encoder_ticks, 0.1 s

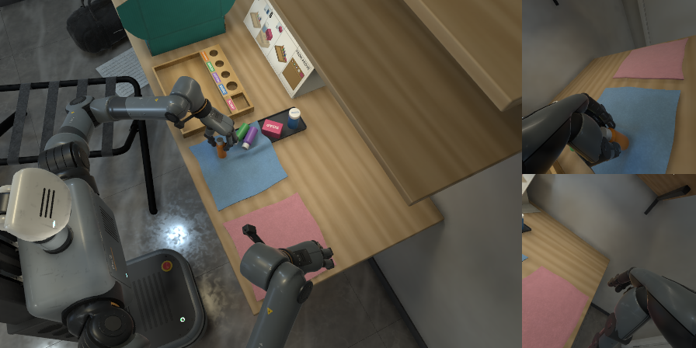R joints 56 75 -21 108 -107 93 -142, 536 -218 263, 0 0 -100, 100 0 0, 96, tips 17 -13 122, 29 106 123, 6 107 125, -18 107 121. L joints 5 60 1 129 74 -77 8, 487 257 75, -9 -10 -99, -84 55 2, 24, tips 17 -25 124, 25 -65 125, 6 -66 125, -13 -41 59. Torso joints 543. Base. Camera 352 -384 1207, 17 39 -90, 93 -37 2
2685,2904,1814,3272,834,3103,430,96,17,-13,122,29,106,123,6,107,125,-18,107,121,2107,2734,2060,3521,2886,1174,2134,24,17,-25,124,25,-65,125,6,-66,125,-13,-41,59,543,0,0,2048

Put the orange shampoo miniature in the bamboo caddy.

2686,2905,1814,3272,834,3103,430,96,17,-13,122,29,106,124,6,107,125,-18,107,121,2121,2749,2096,3515,2915,1149,2148,9,17,-31,122,25,-62,124,6,-61,123,-13,-42,58,543,0,0,2048
